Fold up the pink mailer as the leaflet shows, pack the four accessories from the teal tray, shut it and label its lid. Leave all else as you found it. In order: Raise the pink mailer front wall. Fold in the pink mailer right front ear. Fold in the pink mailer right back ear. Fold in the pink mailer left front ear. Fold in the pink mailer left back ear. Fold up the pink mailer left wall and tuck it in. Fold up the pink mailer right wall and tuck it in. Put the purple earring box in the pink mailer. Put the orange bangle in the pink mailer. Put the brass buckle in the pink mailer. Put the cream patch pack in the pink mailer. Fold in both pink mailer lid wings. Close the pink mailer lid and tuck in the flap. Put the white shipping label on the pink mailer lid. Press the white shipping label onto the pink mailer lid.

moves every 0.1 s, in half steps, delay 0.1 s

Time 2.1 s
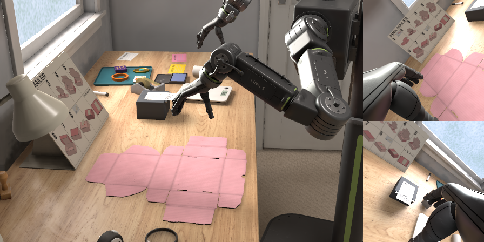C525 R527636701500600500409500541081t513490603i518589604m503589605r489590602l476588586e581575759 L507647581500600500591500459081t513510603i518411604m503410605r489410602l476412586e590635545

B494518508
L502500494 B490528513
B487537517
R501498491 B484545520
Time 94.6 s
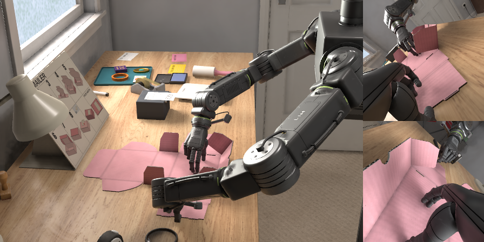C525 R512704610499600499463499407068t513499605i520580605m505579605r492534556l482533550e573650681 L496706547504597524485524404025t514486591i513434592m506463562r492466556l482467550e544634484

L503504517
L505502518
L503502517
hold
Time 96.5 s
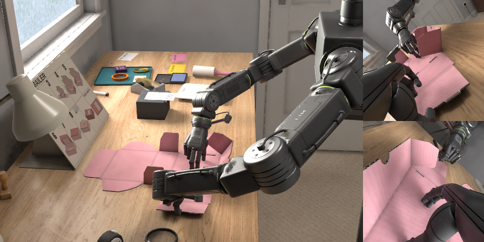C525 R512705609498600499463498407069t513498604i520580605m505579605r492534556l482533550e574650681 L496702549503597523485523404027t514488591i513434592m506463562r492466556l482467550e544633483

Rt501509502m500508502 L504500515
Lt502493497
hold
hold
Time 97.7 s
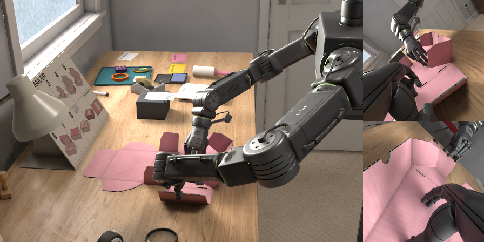C525 R512704610499600500463499407068t512500605i520580605m505581605r492534556l482533550e573650681 L497693555503597523485523404021t514482588i513434592m506463562r492466556l482467550e543628482

Rt501506501 L514510566t502503502
Rm501507502 L514518566t503504502
L512526562t502507503
Rt502505501 L512528552t502510504
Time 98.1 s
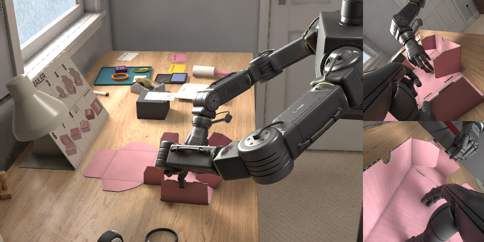C525 R512704610499600500463499407068t512501604i520580605m505581605r492534556l482533550e573650681 L499691565503597523485523404017t514478587i513434592m506463562r492466556l482467550e540629485

L506514536t499505502
Rt501505500m500507501 Lt499503501e493500510
Lt498501500
Rt501504500
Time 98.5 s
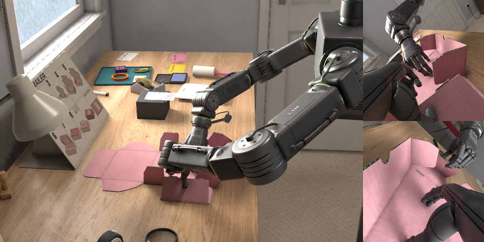C525 R512704610499600499463499407068t513500605i520580605m506581605r492534556l482533550e573650681 L501695572504597523485524404027t515489591i513434592m506463562r492466556l482467550e538631488

Rt501504501 Lt498499500
hold
Rm500507502 L497502493497500500500t499498500
Rm500507502 L495502482492498501500t500498499
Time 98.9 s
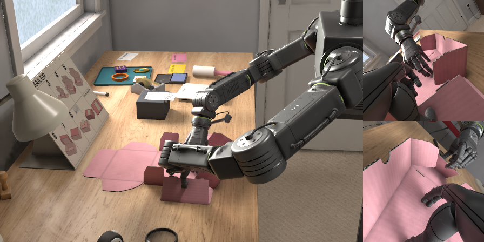C525 R512704610499600500463499407068t513500604i520580605m506580605r492534556l482533550e573650681 L501695572504597524485524404028t514489591i513434592m506463562r492466556l482467550e538631488

L494502471484498501500
Rt501504501 L492502463482498502500
L492500460480498503500t501499500
L493500461480498503500t501499500
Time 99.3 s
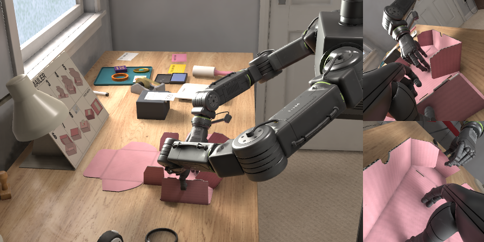C525 R512704610499600499463499407068t513499605i520580605m505580605r492534556l482533550e573650681 L500695567502599516486516402026t514487590i513434592m506463562r492466556l482467550e538629487

L493500468483498503500t502499500
Rt501503500 L497500480
hold
L498500499498500499500
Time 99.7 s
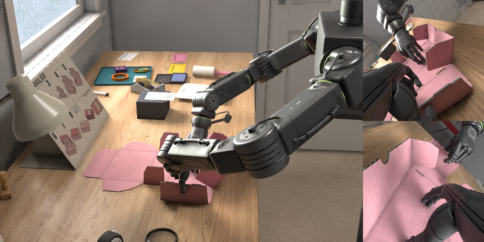C525 R512704610499600499463499407068t513499605i520580605m505580605r492534556l482533550e573650681 L499695562501600508487508401025t515487590i513434592m506463562r492466556l482467550e539626485

Lt500499500
Lt499500500
Lt498500500i500503499
Lt498501500i501505499
hold
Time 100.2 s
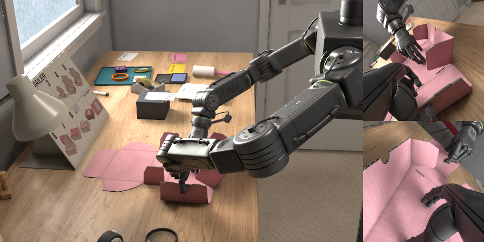C525 R512704610498600499463499407068t513499604i520580605m505580605r492534556l482533550e573650681 L499695562501600507487507401025t515487590i513435592m506463562r492466556l482467550e538625485

Rt500503500 Li501505500
Lt499500500i500504501
Rt500503501m499508501 Lt499500500i500504501
Li500505500
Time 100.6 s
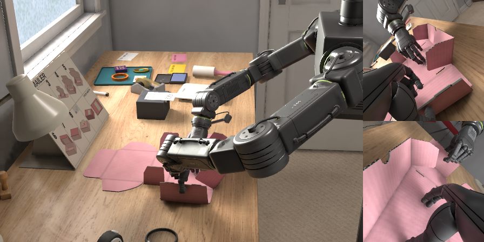C525 R512704610498600499463498407068t513499604i520580605m505580605r492534556l482533550e573650681 L499695562501600507487507401023t514488590i514441591m506463562r492466556l482467550e538625485

Li501505500
Li501505500
Rm500508501 Li501505500
Rt501502500 Li500505500
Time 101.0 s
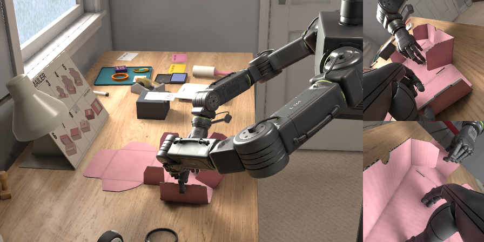C525 R512704610499600499463499407068t512499605i520580605m505580605r492534556l482533550e573650681 L499695562501600507487507401020t513488590i515447592m506463562r492466556l482467550e538626485

Li500505500
Li500505500
Li501505500
Li500501499
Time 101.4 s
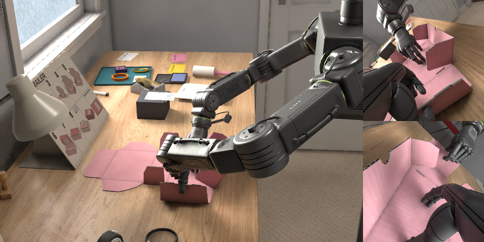C525 R512705610499600500463499407068t512499604i520580605m505580605r492534556l482533550e573650681 L499695562501600507487507401018t513488590i515452592m506463562r492466556l482467550e538626485

Lt500496500i500502498r500500499
Lt500492499i501505496m500500497r500500498l500500498
Lt501488497i502509494r500500497l501500498
hold
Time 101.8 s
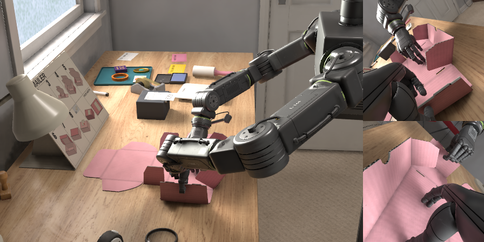C525 R512705610499600500463499407069t512499604i520580605m505580605r492534556l482533550e573650681 L499695562501600507487507401012t513484591i516457590m506463561r492466555l482467549e538626485

Lt501490497i501508497m500500497r500500498l501499498
Rt501503501 Lt501490498i501507498r500500498l500500498
Li501508497m500500497r500500498l500500498
Rm500509502 Lt502489496i502509495m500500497r500500498l500500498
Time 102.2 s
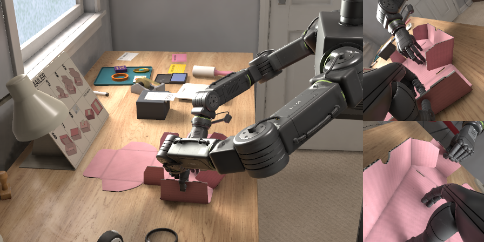C525 R512705610499600500463499407068t512499604i520580605m505580605r492534556l482533550e573650681 L499695562501600507487507401000t514476590i517463588m506463557r492466552l483467547e538625485

Lt502490494i502509493r500500498
Lt502490494m500500498r500500498l500499498
Lm500499498r500499498
L499498502
L499484504494500501500
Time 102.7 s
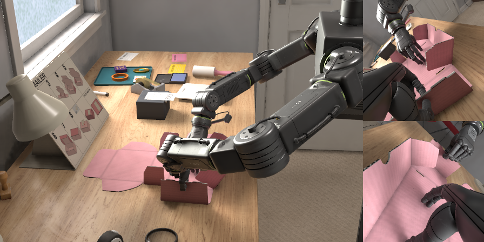C525 R512704610499600499463499407068t513499605i520580605m505580605r492534556l482533550e573650681 L499695562501600507487507401000t514475591i517463589m506463554r492466549l482466544e538625485

Rt501502500 L501464513489500502500e488472504
Rm501509501 L503452524482500502500r500499499l500499499e476456513
L505446535476502503500e468452524
L508450545466502503500
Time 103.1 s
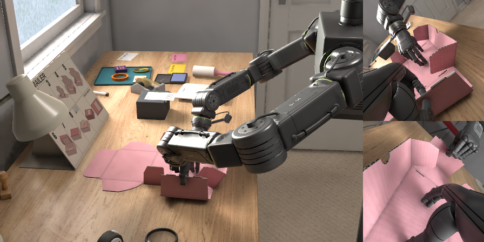C525 R512704610498600499463499407068t513499605i520580605m505580605r492534556l482533550e573650681 L500690563500600502487502401000t514475591i517463589m506462553r492465548l482465543e537622486

L509458553461500504500
L510468559459500506500
Rm500509501 L512474562461500507500
L513482565467500506500
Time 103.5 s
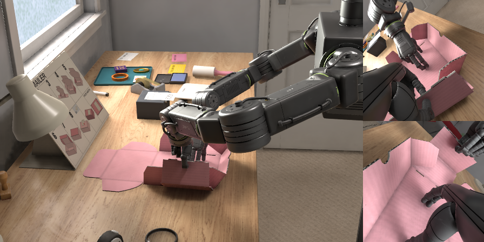C525 R512704610499600499463499407068t513499604i520580605m506580605r492534556l482533550e573650681 L501684569499599485486485402000t514474591i517463590m506462553r492465547l482465543e530615494

L513488568472500505500
L512494567476500503500i503510491r499499500
L511496561480500503500
L509498543
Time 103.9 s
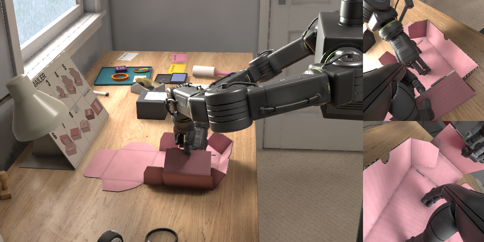C525 R512704610499600499463499407068t513499604i520580605m506580605r492534556l482533550e573650681 L503680580495593465487464407000t514474591i517462590m506462553r492465547l482465543e523611508

Rm500509502 L504500522494500501500
hold
Rm499508502
hold
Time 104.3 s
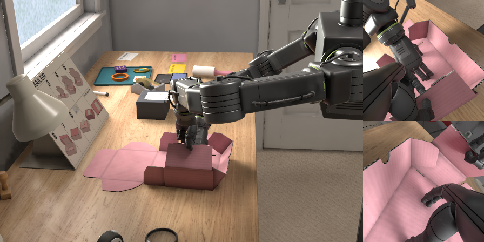C525 R512704610499600499463499407068t513500604i520580605m506580605r492534556l482533550e573650681 L504680586494591459488459410000t514474591i517462590m506462553r491464547l482465543e521610515

hold
Rt501503501 Lt500495497i501506495
Lt500500501i500501500
Lt500501500i500499500
Lt500502500
Lt501502499i500498500
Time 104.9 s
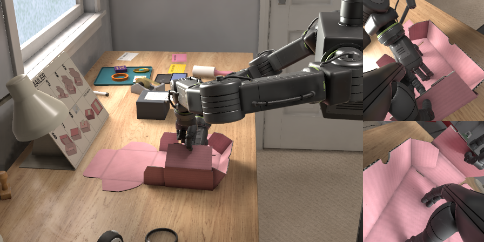C525 R512704610499600499463499407068t513500605i520580605m505580605r492534556l482533550e573650681 L504680586494591460488459410001t514475592i517461591m506462553r491464547l482465543e521610515

Rm500508501 Lt500503499i499497501
Rt501502500 Lt499508499i498488501m500501503r500500501l500501503
Lt499513500i498482501r500502505
Lt498516500i497480500m500501506r500501504l501502505
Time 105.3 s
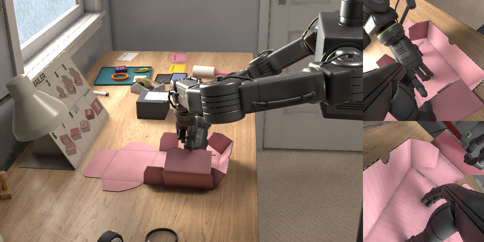C525 R512704610499600499463499407068t513500605i520580605m505580605r492534556l482533550e573650681 L504680586495591460488459409006t514479591i516458591m506462553r491464547l482465543e521610515

Rt500501500 Lt499515500i498485500m500501506l500501503
Rm499508501 Lt500511500m499500505r500501503l500500502
Lt500499500l500500501
L497494493t500493499m500500502r500501503l501500501
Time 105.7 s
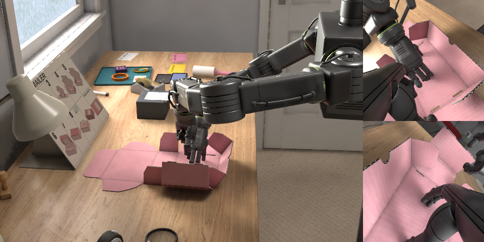C525 R512704610499600499463499407068t513499604i520580605m505580605r492534556l482533550e573650681 L504680586495591460488459409034t513497592i513436592m506464560r491465552l482467548e521610515

L496482485t500491499m500500501l501500501e503484485
L490472476t500493499l500500501e505478479
L485466472501500498500t500495500
Rt501502501m500507501 L466472476506500499500t501497500
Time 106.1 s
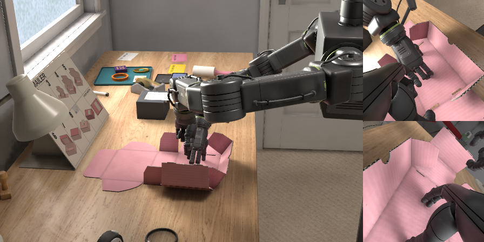C525 R512704610499600499463499407068t513499604i520580605m505580605r492534556l482533550e573650681 L504678584494591460488459409029t513491591i513435592m505464562r491467555l482467549e521608513

L439482486511500498500l501500501
L409492494518500498500
L388500502524500497500
L386520505525500496500
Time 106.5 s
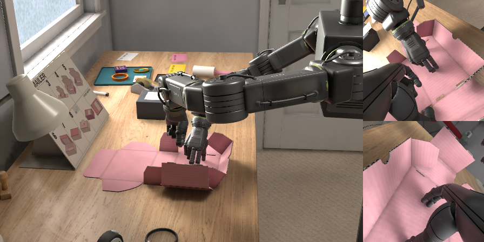C525 R512704610499600500463499407068t513499605i520580605m505580605r492534556l482533550e573649680 L498674581495593463487463408025t514487591i513435592m505464562r491467555l482467550e522608510

L397548508524504497500
L421568508521506498500
L445572508517506500500
Rt500502500 L468558507512504501500
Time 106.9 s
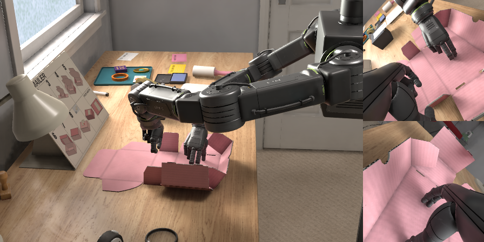C525 R512704610499600500463499407068t513499605i520580605m505580605r492534556l482533550e573649680 L478680583498597478485478404025t514487591i513435592m505464562r491467555l482467550e521617517

hold
Rt500501500 L494516501
hold
hold
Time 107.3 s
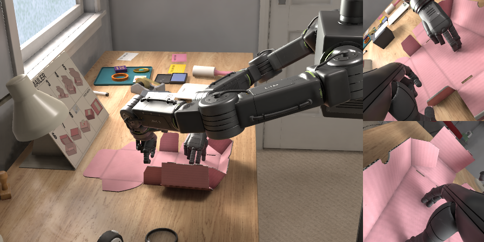C525 R512705610499600500463499407069t513499605i520580605m505580605r492534556l482533550e573649680 L474687584498598483483483403025t514487591i513435592m505464562r491467555l482467550e521622521

hold
Rm500507502 L499514502t500498500i501503500e499502504
L499528502t500496500i501504500e499508509
L497538500t500498500i500501500
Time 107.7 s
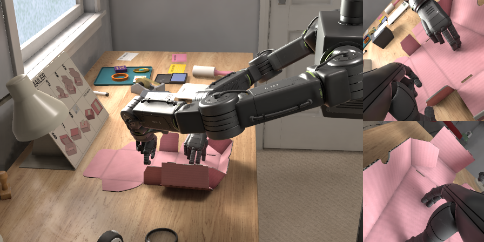C525 R512705610499600500463499407069t513499605i520580605m505580605r492534556l482533550e573650680 L475688584497598483483483403024t514486591i514436592m505464562r491467555l482467550e521622521

L497540500t500495499i500505498m500500499r500500499l500500499
L498540499t500501500i500501500m501500500r500499500l500501500
L500538500t500499499i500503499m501500500
L500526500t501492498i502509497m500500498r500500499l500500499
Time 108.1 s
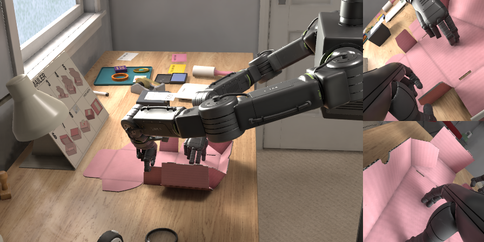C525 R512704610499600499463499407069t513499605i520580605m505580605r492534556l482533550e573650681 L474694584498598483483483403019t514483590i514439591m506464562r491466555l482467550e522625523

Lt500499500i500501500m499500500r500500501l501500500
Rt501501500 L498506499i499496502r500500501
Li499494502r500500501l500500501
Lm500500501
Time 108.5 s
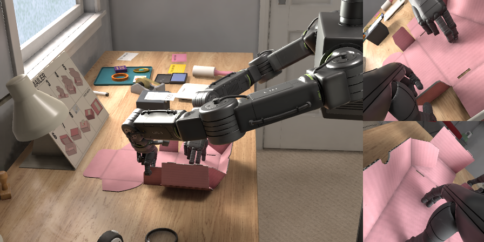C525 R512704610499600499463499407069t513499604i520580605m505580605r492534556l482533550e573650681 L474697584497598483483483403015t514481590i514442591m505464562r491466556l483467550e522627524

hold
Lt501496500i501505500
hold
Li500505500
Lt500497500i500505500
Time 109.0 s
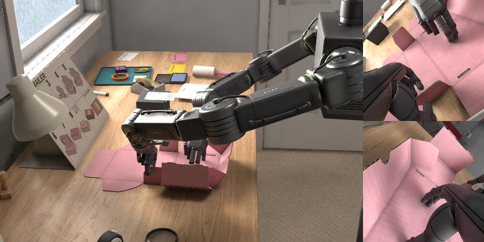C525 R512705610499600499463499407069t513499604i520580605m505580605r492534556l482533550e573650681 L474697584497598483483483403013t514479590i515443592m505464562r492466556l482467550e522627524

Li500505500
Lt500498500i501505500
Rt500502501 Lt500497500i500505500
Lt500497500i500505500
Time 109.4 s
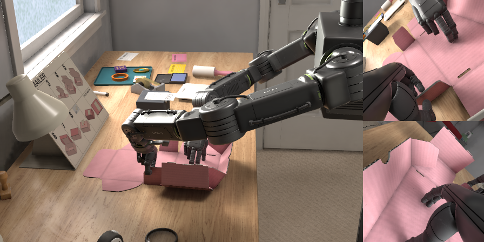C525 R512705610499600499463499407069t513499604i520580605m505580605r492534556l482533550e573650681 L474697584497598483483483403007t514476590i515449592m505464562r492466556l482467550e522627524

Lt500497500i500505500
Lt500497500i501505500
Lt500497500i501505499
Lt500496500i501504499
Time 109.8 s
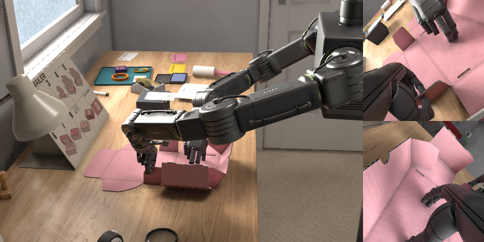C525 R512704610499600500463499407068t513499605i520580605m505580605r492534556l482533550e573650681 L474697584497598483483483403001t514472590i516454592m505464562r492466556l482467550e522627524

Lt500496500
Lt500497498i500503498
Lt502490494i502510493m500500498r500500498l500500498
Lt503483489i504517487m500500497l501500498
Lt503481487i504518485r500500497
Rt500501500 Lt503481487i505519485m500500497l501499498
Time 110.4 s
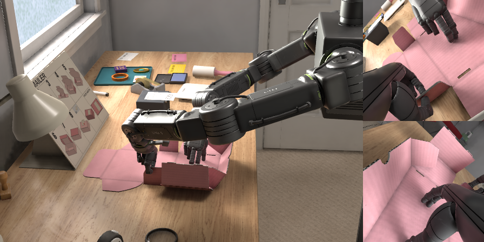C525 R512704610499600500463499407068t513499605i520580605m505580605r492534556l482533550e573650681 L474697584497598483483483403000t515470590i516456591m505464560r492466554l482467549e522627524

Rm499507502 L498500499r500500498
Lt503481488m500500497r500500498l500500498
L507496497r500500498l500500498
L521486498
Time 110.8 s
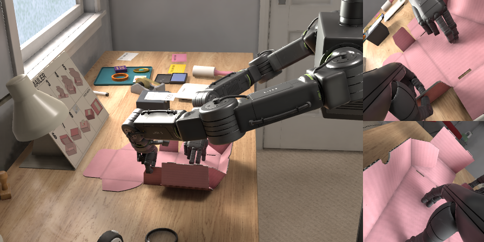C525 R512704610499600499463499407068t513499605i520580605m505580605r492534556l482533550e573650681 L475697584497599483483483403000t515469590i516457592m505463557r492466551l482467546e522627524

Rt501500500 L537482496t503481487m500500498r500500498l500500498
L549480496
L556486493i505519484m500500498r500499498l500499498
L560492491e506480453
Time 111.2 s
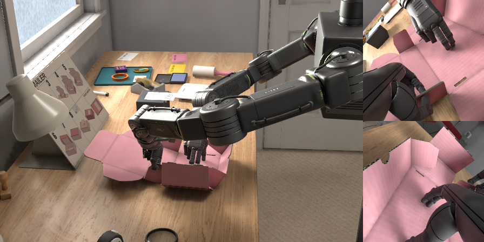C525 R512704610499600499463499407069t513499605i520580605m505580605r492534556l482533550e573650681 L480694584497599483483483403000t515469590i516457592m505463555r492466549l482467544e522625519

L561502489
L562510488m500499499r500499499l500499499
L561518487
L558528487
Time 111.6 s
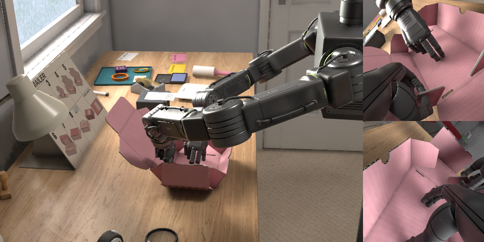C525 R512704610499600499463499407069t513499605i520580605m505580605r492534556l482533550e573650681 L489693583496599483483483403000t515469590i516457592m505463553r492465548l482465543e524622511

Rm499507501 L551536487
Rt500500499 L544542489
L536538491
hold
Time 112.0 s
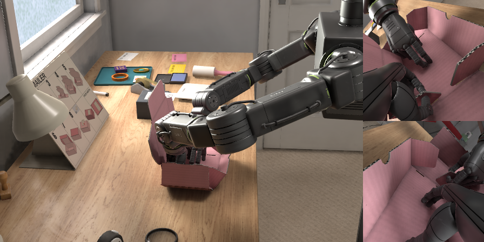C525 R512705610498600499463499407069t512499604i520580605m505581605r492534556l482533550e573650681 L497698581496599483483483403000t515469591i516458591m506462551r492465548l482465543e525624507

Rt501499501
L503514495t504480485i504517486r500499500
Rm500506502
hold
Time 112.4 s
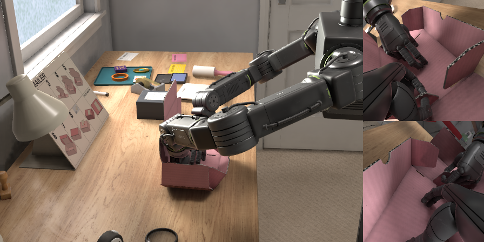C525 R512704610499600499463499407069t512499604i520580605m505580605r492534556l482533550e573650681 L499699581496598483483483403000t513470591i516459591m506462550r492464546l482465542e526625506

hold
R504506505505500496500
R503480510506500495500
R501444513509500494500 Lt505479485i504515487
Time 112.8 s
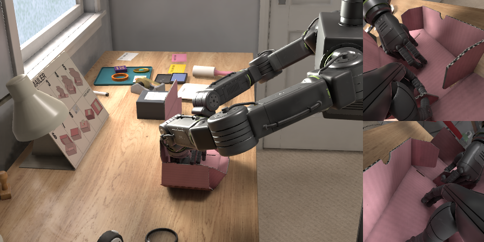C525 R512704610499600500463500407070t513499605i520580605m505582606r492534556l482533550e573650681 L499700581496598483483483403000t513471591i516459591m506462550r492463546l482465542e526625506

R501406516511500495500m501501500
R509388529508498496500m501495499e489440536
R519392545504498498500m500494499 L502508497
R531420571493496503500m500496499
